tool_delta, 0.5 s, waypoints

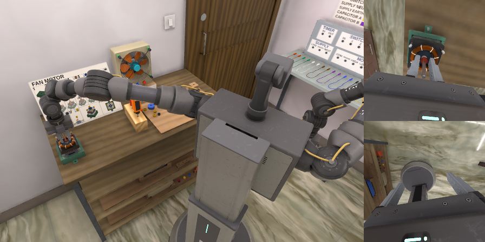R 581 848 727, 0 100 0, 81 0 -58, 110. L -547 834 768, -1 100 0, 85 1 53, 24. Base. Camera 1762, 2 67 74, 100 -2 0

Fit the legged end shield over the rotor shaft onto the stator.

R500500500 L500500488500500500502 B500500500
